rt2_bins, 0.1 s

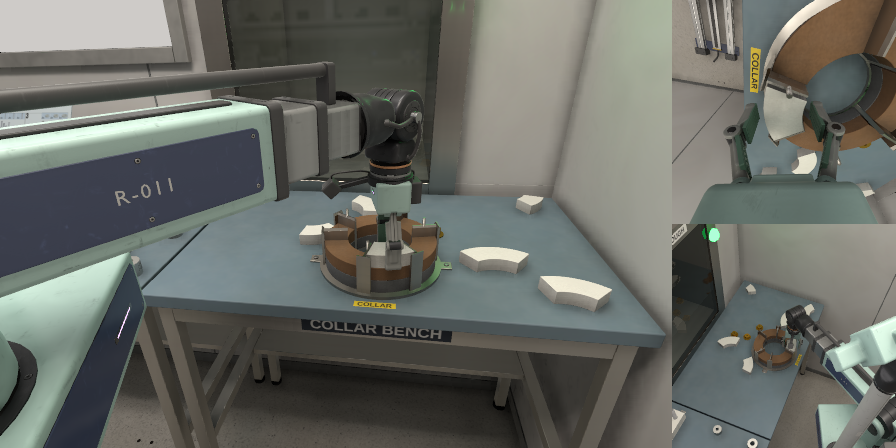R 513 299 835, 0 0 -100, 16 99 0, 66. Base. Camera 311 -239 1174, 18 88 -45, 97 -22 -4

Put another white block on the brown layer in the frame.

0 128 128 132 128 128 128 81 128 128 128
